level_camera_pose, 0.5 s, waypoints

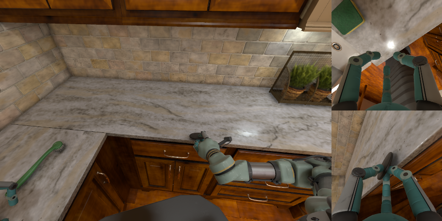R 170 554 413, -8 50 86, 5 87 -50, 4, tips 0 -16 146, 4 3 147, -8 3 147. L -439 450 95, 0 100 0, 27 0 96, 35, tips 0 26 147, 22 -12 147, -22 -13 147. Base. Head -14 41. Camera 588, 0 66 75, 100 0 0
R543638353492550586505587450004t500500500i500500500m500500500 L390612274500600500527500596035t500500500i500500500m500500500 B500500500 E500500

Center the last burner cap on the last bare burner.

R540618362488552584508585449000t500510496i486492491m513495493 L390612274500600500527500596036t500501500
